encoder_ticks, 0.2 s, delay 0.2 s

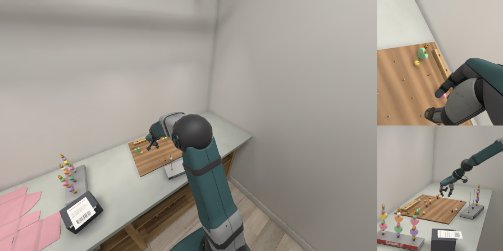R joints -7 25 102 14 -23, 657 73 134, 10 -23 -97, 91 42 -1, 12, tips 15 28 125, 15 66 125, 7 43 74. Torso joints 568. Base. Camera 19 135 717, 74 -35 -57, -43 -90 0
1969,2332,3206,2211,1786,12,15,28,125,15,66,125,7,43,74,568,0,0,2048

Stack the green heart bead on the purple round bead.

1923,2512,2980,2275,1993,12,15,28,125,15,67,125,7,43,74,568,0,0,2048
